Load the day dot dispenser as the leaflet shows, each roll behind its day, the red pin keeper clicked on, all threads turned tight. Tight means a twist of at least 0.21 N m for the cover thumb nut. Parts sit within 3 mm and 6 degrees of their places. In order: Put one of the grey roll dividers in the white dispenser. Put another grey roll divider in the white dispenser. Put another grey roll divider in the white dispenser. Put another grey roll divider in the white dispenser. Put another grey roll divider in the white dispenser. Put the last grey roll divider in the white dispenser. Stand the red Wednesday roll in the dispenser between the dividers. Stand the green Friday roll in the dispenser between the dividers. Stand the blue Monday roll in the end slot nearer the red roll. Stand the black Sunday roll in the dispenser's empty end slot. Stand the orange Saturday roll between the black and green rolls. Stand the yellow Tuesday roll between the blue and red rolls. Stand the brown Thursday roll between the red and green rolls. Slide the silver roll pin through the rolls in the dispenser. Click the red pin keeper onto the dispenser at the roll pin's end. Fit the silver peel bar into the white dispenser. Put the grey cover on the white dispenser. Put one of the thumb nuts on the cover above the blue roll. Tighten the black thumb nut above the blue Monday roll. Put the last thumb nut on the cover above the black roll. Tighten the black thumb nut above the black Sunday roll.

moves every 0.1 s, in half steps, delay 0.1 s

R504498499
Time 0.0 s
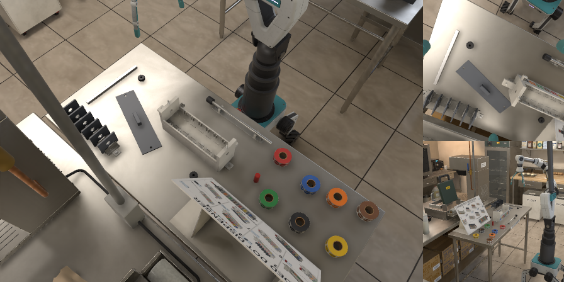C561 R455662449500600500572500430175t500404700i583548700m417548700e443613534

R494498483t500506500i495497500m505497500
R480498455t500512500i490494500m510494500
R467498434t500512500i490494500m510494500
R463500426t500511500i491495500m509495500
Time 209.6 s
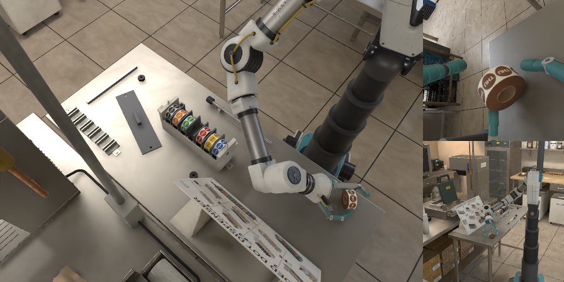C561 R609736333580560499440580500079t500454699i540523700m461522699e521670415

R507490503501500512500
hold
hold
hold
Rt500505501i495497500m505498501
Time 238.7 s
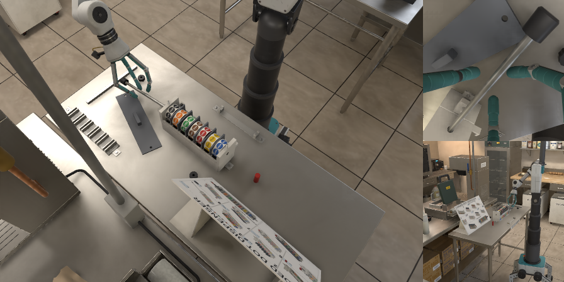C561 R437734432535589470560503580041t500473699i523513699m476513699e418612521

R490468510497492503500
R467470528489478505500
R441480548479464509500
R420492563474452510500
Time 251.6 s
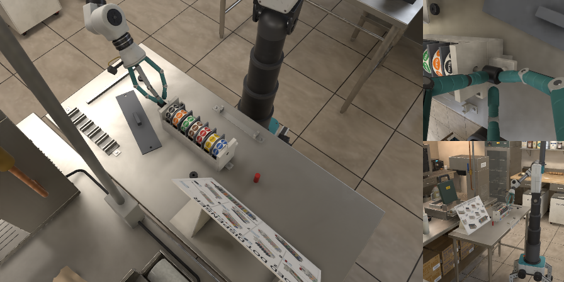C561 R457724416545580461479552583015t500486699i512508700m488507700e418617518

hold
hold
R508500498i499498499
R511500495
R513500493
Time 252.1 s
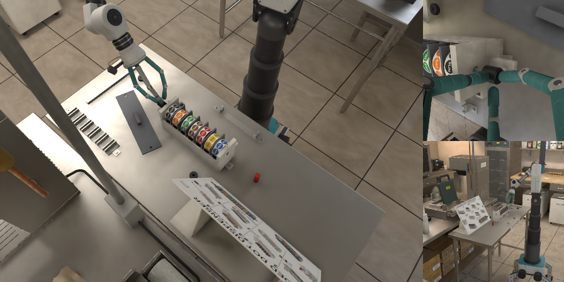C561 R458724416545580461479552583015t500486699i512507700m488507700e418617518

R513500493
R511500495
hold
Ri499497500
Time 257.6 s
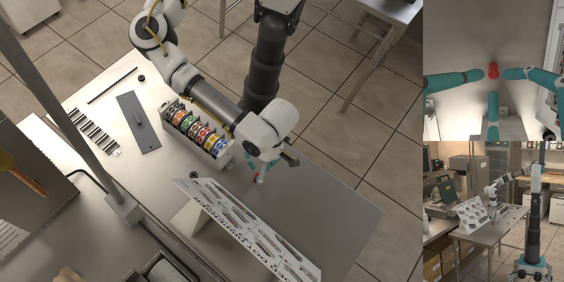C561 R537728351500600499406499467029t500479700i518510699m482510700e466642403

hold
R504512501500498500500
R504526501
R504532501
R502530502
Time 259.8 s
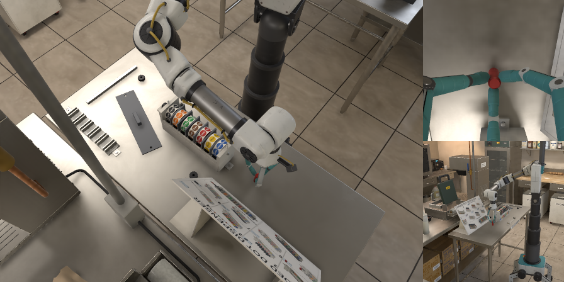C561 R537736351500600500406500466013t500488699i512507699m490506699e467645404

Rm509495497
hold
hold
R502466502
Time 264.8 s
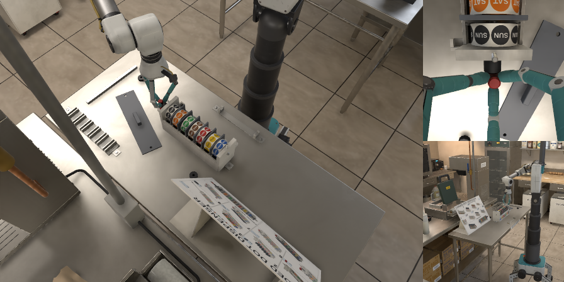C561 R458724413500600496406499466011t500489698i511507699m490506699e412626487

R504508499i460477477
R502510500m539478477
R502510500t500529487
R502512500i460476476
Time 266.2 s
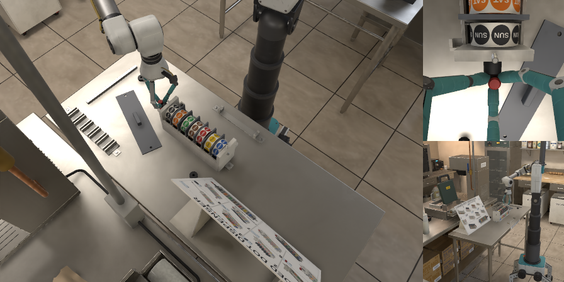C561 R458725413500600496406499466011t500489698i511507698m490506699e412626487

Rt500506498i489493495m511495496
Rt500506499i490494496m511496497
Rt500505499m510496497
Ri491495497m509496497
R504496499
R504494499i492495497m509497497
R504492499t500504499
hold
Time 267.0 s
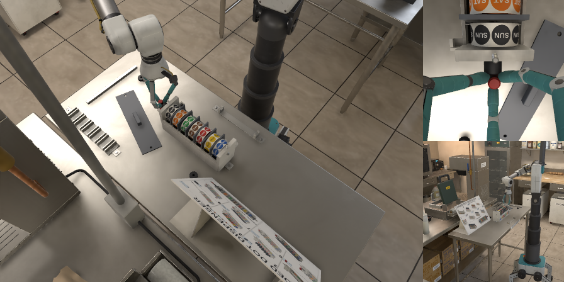C561 R458725413500600496406499466013t500488699i512507699m489506699e412626487

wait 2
Rt500502500i496498499m504498499
Rt500501500i500501500m501500500
Rt500499500i501500500m499500500
Rt500498500i502501500m499501500
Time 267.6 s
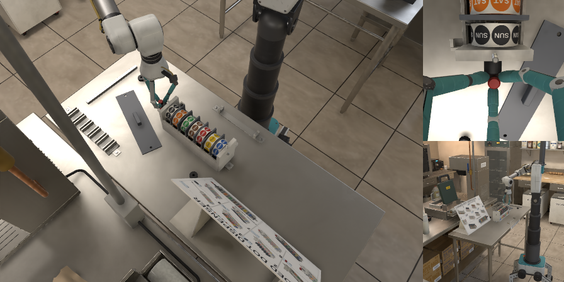C561 R458724413500600496406499466015t500487699i513508699m488506700e412626487

Rt500497500i502501500m499501500
Rt500497500i503502500m498501500
Rt500493500i504502500m495503499
Rt500493500
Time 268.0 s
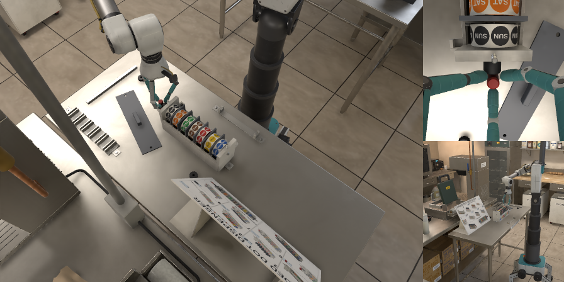C561 R458724413500600496406499466023t500482699i516509699m485508700e412626487

Rm497503500
Rt500499500
Rt500501500i501501500
hold
R501486504
R499466504500502500500
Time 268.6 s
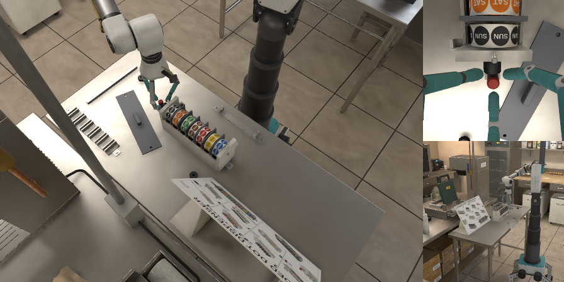C561 R458724413500600496406499466030t500478699i519511699m482511700e412626488

R483462514500512500500
R460478530502528498500
R428502551501546496500
R401520570501560494500
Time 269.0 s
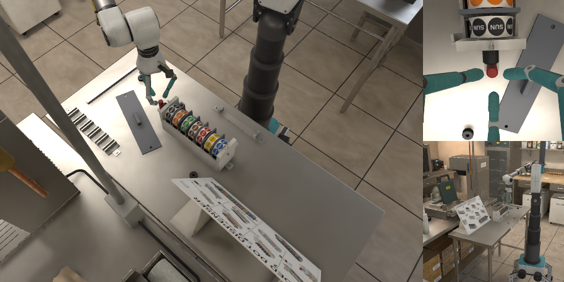C561 R453720416501600496403500476030t500478699i519511699m482511700e412621496

R383528580501570494500
R375532584501574494500
R375532584501574494500
R375532584501574496500
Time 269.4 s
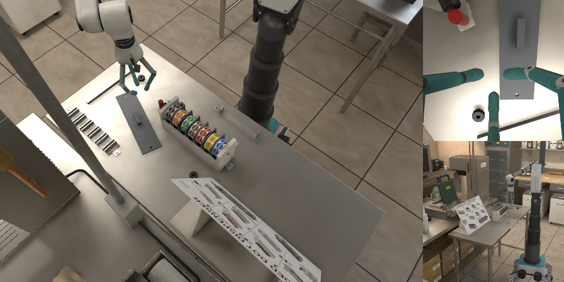C561 R433725430503600496402504517030t500478699i519511699m482511700e415613513

R381530582501572496500
R390528576501568496500
R411528561501554496500
R441528540500536498500
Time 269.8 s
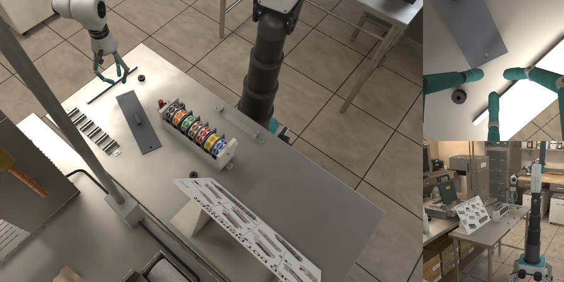C561 R413731444505600495418507557030t500478699i519511699m482511700e418608522

R470524523500520500500
hold
R500504502
hold
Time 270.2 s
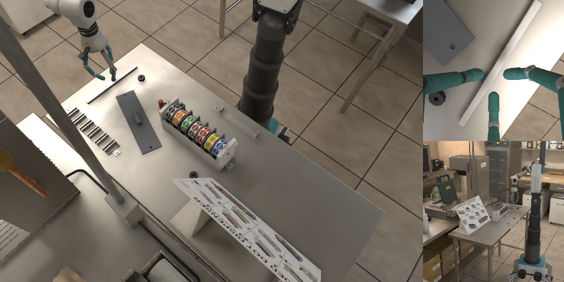C561 R407735449505600495426508567030t500478699i519511699m482511700e418608522

R504498499
hold
R504506501500500500500
R502522500
R502534500
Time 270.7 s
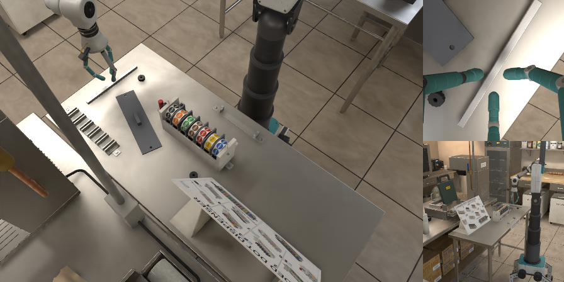C561 R407736448505600495426507567030t500478699i519511699m482511700e418609521

R502538500
R504534499500502500500
R504530501
R502520502
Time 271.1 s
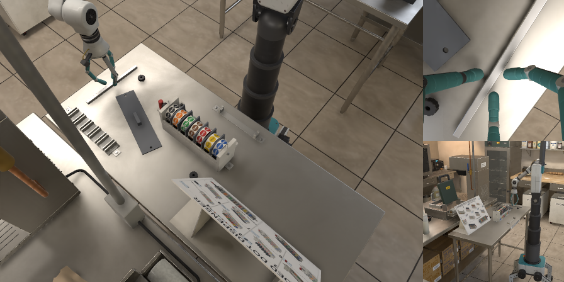C561 R407742448505600495426508567030t500478699i519511699m482511700e417613519

R502510502
hold
hold
Rt500505500i496498500m504498500
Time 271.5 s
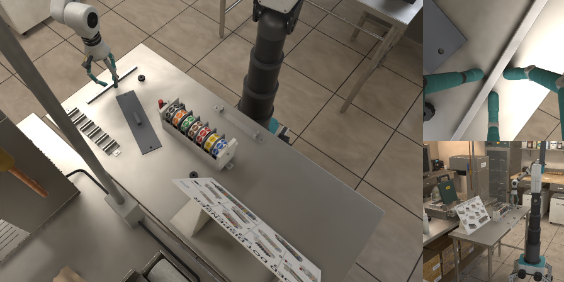C561 R406744448505600495427507567030t500478699i519511699m482510699e417613518

Ri492496500
Rt500505500i497498500
Rt500505500i497498501m503498501
Ri497498501m503499501
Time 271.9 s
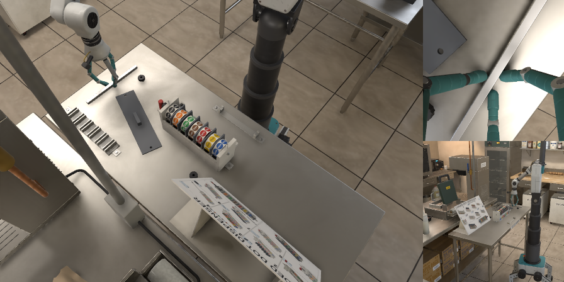C561 R406744448505600495427507568020t500485700i514508699m485508699e417613518

Rt500500499m503498501
Rt500499500i501500500m505498500
Rt500506498i495497498m505497498
Rt500509498i492495497m508496497
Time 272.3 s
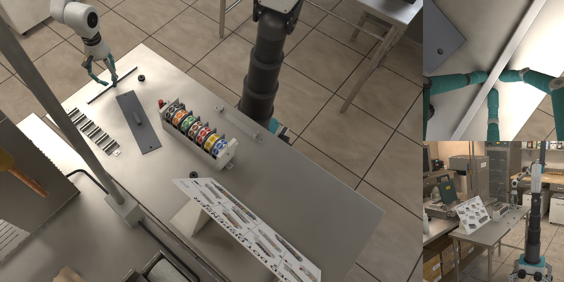C561 R406744448505600495427507568017t500485699i513507699m487507699e417613518

hold
Ri495495498m504496498
hold
Ri497495499m501495499
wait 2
R504470501
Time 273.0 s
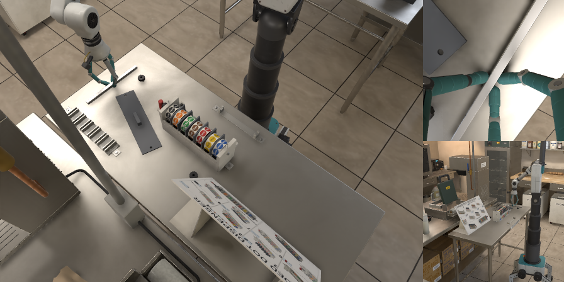C561 R406744448505600495427508567012t500486699i509507698m490507698e417613518

R504438501
R504400499i496495498m503497499
R504378501
R504368501
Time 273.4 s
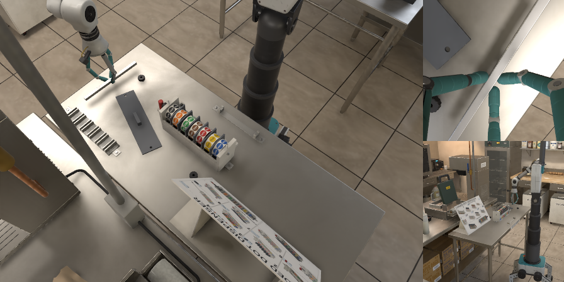C561 R406734448505600494427507567012t500486699i509507699m490507698e419607524

R504366501
R504368501
R504372501e524476544
R504390501
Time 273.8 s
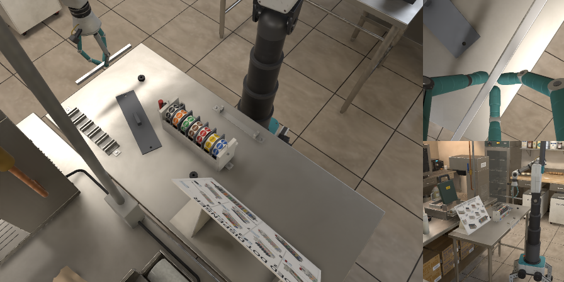C561 R406711448505600494426507567012t500486699i509507698m491508698e423599531

R504414501
R504448501
hold
hold
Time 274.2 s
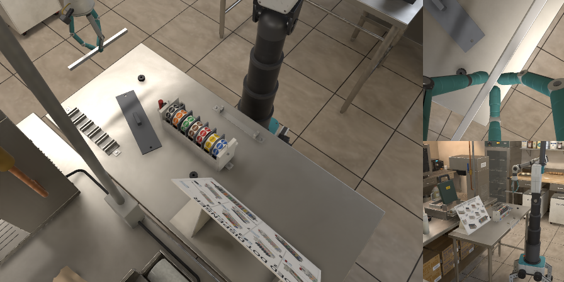C561 R407697448505600494426508567012t500486699i509507698m491508698e425598535

hold
hold
R528496488496512501500
R556496475492524500500
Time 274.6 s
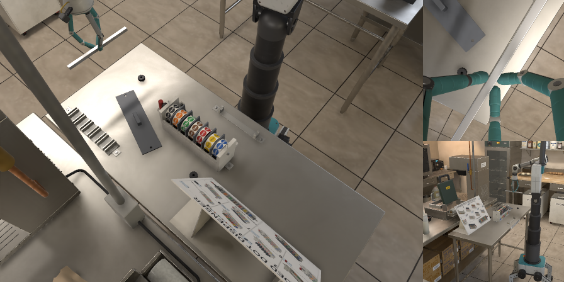C561 R407697448505600494428508568012t500486699i509507698m491508698e425598535

R589498459487538499500
R608498451483546498500
R619498446481552498500
R621496444479554499500
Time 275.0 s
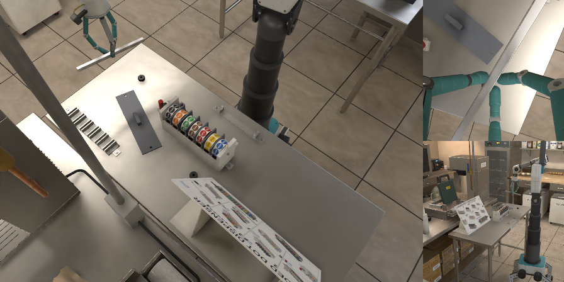C561 R423697439502599484447515584012t500486699i509507698m491508698e426597535

R621498444479554499500
R617498445481552496500
R600498455483544496500
R578496464487534497500
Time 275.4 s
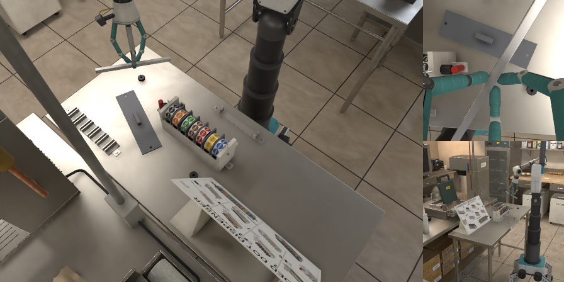C561 R442697429497596473475525593012t500486699i508507698m491508698e422601529

R547496479491520498500m502495499
hold
R508498498
Rm502497498
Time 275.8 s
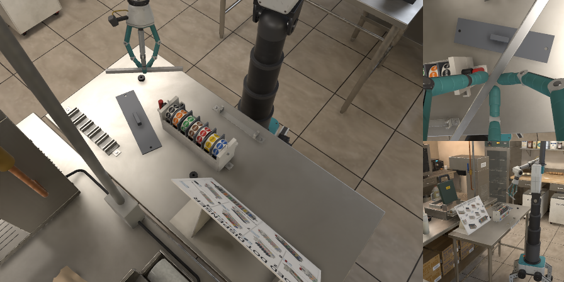C561 R448697425495595470484529594012t500486699i508507698m491507698e420603526

R504498501
R508498498500502500500
R532498487496514501500
R562498474492526500500
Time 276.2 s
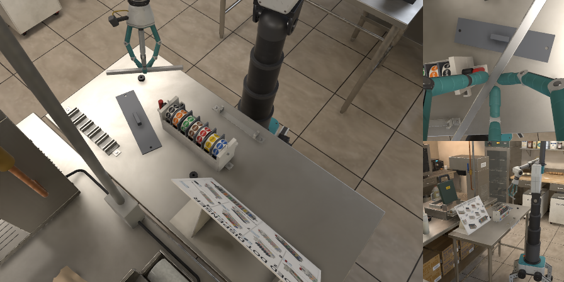C561 R449697425494595469486530594012t500486699i508507698m491508697e420604525

R576498464490532500500
R557498471492524500500e477526444
hold
hold
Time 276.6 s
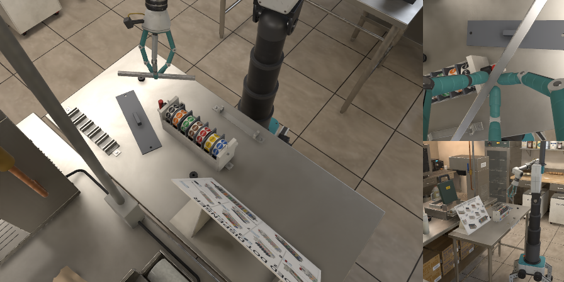C561 R458697419489593466500534594012t500486699i508507698m491508697e415609514

hold
hold
hold
hold
R504496499 B499499500
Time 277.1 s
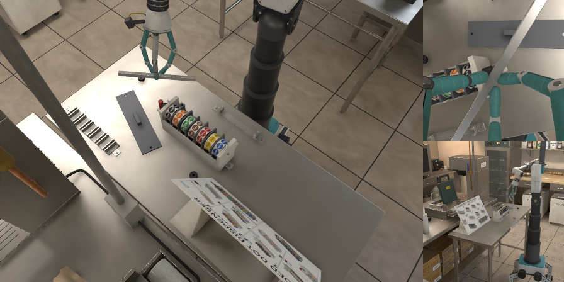C561 R458697419490593466500534594012t500486699i508507698m491508697e415609514

R503496497 B497499501
R501498494500502500500 B495499502
R498498490 B494498503
R497498486 B492497503
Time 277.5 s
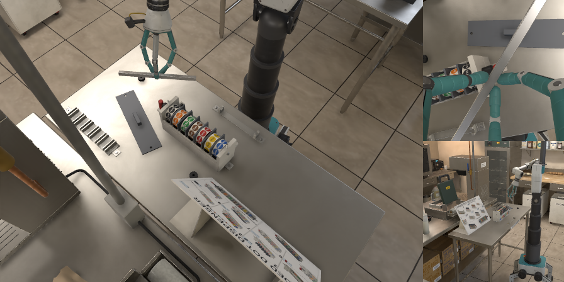C561 R458697420490593466500534594012t500486699i508507698m491508697e415610514

R494496483500502500500 B490497504
R494496481 B489497504
R495496479500502500500 B487497505
R494498475500502500500 B486496506
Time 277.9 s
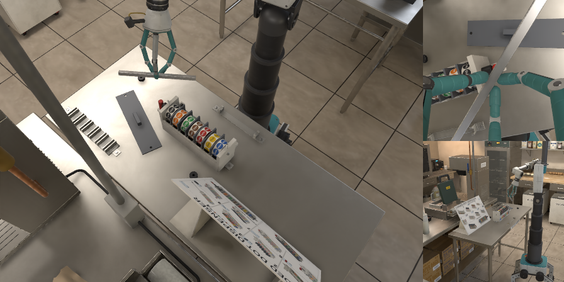C561 R458697420490594466500534594012t500486699i508507698m491508697e414611514

R492498473500504500500 B485496506
R490498474 B485495506
R490498474i496495498m501496500 B485495506
R492496473498502502500 B485495506
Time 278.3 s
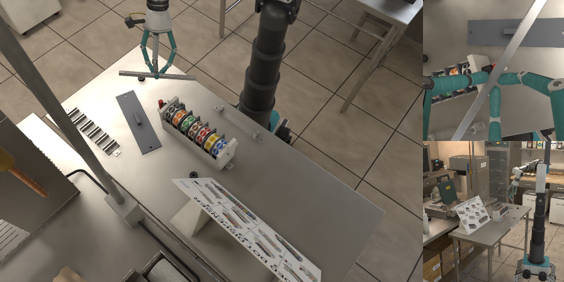C561 R458697420490594466500534594012t500486699i508507698m491508698e414612514

R489498472498504502500 B484496506
R491496471m503496498 B484496506
R492496473500504500500 B485496506
R492496475 B487496506
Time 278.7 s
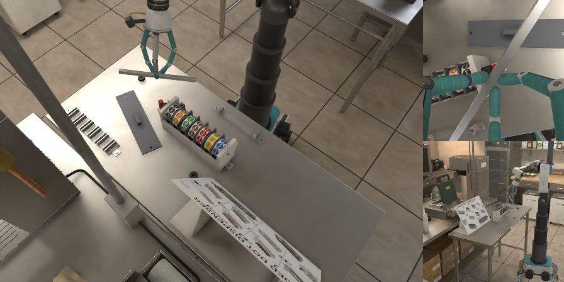C561 R458697420490593466500534594011t500486699i508507698m491507698e414613515

R493498477500502500500 B488496505
R493498479500502500500m502497499 B488496504
R496498482 B489497504
R497496486500502500500 B491498504
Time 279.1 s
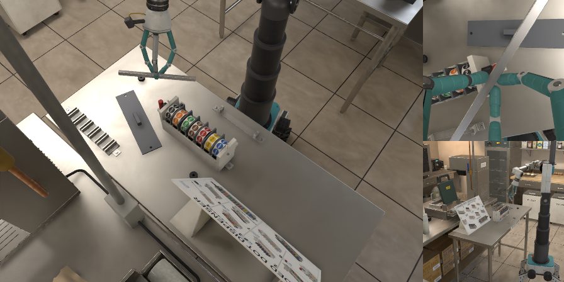C561 R458697420490593466500534594011t500486699i508507698m492508698e414614515

R499498486 B494498503
R499498488 B495498502
hold
hold
